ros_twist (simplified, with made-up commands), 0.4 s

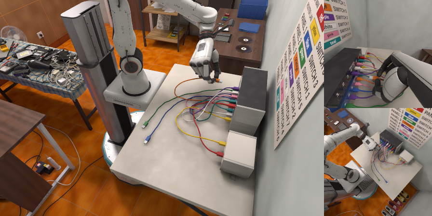R 502 -11 126, 47 -18 -86, -25 -97 6, 0, tips 24 52 154, 26 81 156, 9 64 89, -14 60 80, -31 60 72. Base. Camera 557 -735 698, -29 62 -73, 93 37 -5

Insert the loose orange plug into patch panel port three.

twist: {linear: {x: 0.137, y: 0.018, z: -0.019}, angular: {x: 0.00, y: 0.00, z: 0.11}}
gripper: {position: 0.000}
thumb: {thumb_x: 0.000, thumb_y: 0.000, thumb_z: 0.000}
index: {index_x: 0.000, index_y: 0.000, index_z: 0.000}
middle: {middle_x: 0.000, middle_y: 0.000, middle_z: 0.000}
ring: {ring_x: 0.000, ring_y: 0.000, ring_z: 0.000}
little: {little_x: 0.000, little_y: 0.000, little_z: 0.000}
cmd_vel: {linear: {x: 0.000, y: 0.000}, angular: {z: 0.000}}
